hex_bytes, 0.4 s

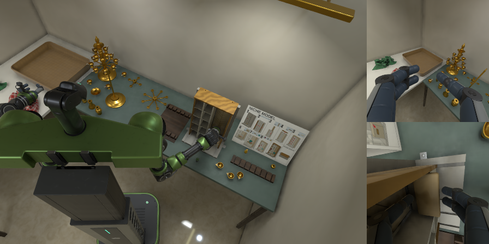R 298 1362 797, 13 96 26, -45 29 -84, 56, tips 0 -37 146, 12 36 146, -12 36 146. L -757 979 855, -28 35 90, 96 1 29, 34, tips 0 26 145, 12 -25 147, -12 -25 146. Base. Camera 2276, 5 83 56, 100 -6 0

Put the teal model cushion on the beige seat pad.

7EB81977ABB78067EF86E80080080080080080080080D7FF800800800800800800BBC800800800800800800800800800800800800
